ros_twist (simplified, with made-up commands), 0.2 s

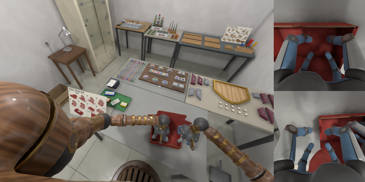R 487 -231 129, 0 3 -100, 63 78 3, 72, tips 0 -46 179, 39 0 176, 0 45 179, -45 0 179. L 476 -53 48, 2 -7 -100, -80 59 -5, 73, tips 0 47 179, 46 0 179, 0 -46 179, -47 0 179. Base. Camera 109 25 1029, 60 24 -77, 36 -93 0

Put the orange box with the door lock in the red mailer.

right_twist: {linear: {x: -0.002, y: 0.002, z: 0.001}, angular: {x: 0.00, y: 0.00, z: 0.00}}
right_gripper: {position: 0.090}
right_thumb: {thumb_x: 0.000, thumb_y: -0.012, thumb_z: 0.001}
right_index: {index_x: 0.012, index_y: 0.000, index_z: -0.002}
right_middle: {middle_x: 0.000, middle_y: 0.013, middle_z: -0.002}
right_ring: {ring_x: -0.013, ring_y: 0.000, ring_z: 0.000}
left_twist: {linear: {x: -0.016, y: -0.005, z: 0.205}, angular: {x: 0.00, y: 0.00, z: 0.00}}
left_gripper: {position: 0.091}
left_thumb: {thumb_x: 0.000, thumb_y: -0.006, thumb_z: 0.003}
left_index: {index_x: 0.000, index_y: 0.000, index_z: 0.000}
left_middle: {middle_x: 0.000, middle_y: 0.000, middle_z: 0.000}
left_ring: {ring_x: 0.000, ring_y: 0.000, ring_z: 0.000}
cmd_vel: {linear: {x: 0.000, y: 0.000}, angular: {z: 0.00}}
